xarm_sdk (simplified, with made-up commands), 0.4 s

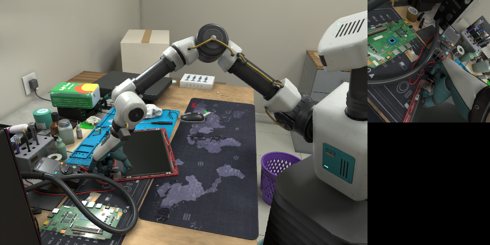R 626 -390 6, -15 15 -98, 88 -44 -20, 31, tips 16 15 109, 16 78 109, 6 43 74, -10 40 66, -22 39 60. Camera 834 280 560, -49 -73 -47, -84 55 3
arm.set_servo_cartesian([625.9, -390.3, 6.0, -168.3, -3.9, 62.8])
arm.set_gripper_position(277)
arm.move_thumb(15.9, 14.6, 108.9)
arm.move_index(15.7, 78.4, 108.7)
arm.move_middle(6.0, 43.3, 74.2)
arm.move_ring(-9.9, 39.9, 65.8)
arm.move_little(-21.5, 38.6, 59.6)

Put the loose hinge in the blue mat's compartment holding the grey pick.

arm.set_servo_cartesian([624.0, -389.6, -1.9, -167.1, -3.8, 62.7])
arm.set_gripper_position(117)
arm.move_thumb(16.5, 20.7, 106.3)
arm.move_index(16.7, 74.3, 107.7)
arm.move_middle(6.0, 43.3, 72.2)
arm.move_ring(-9.9, 39.9, 64.2)
arm.move_little(-21.0, 39.6, 58.1)
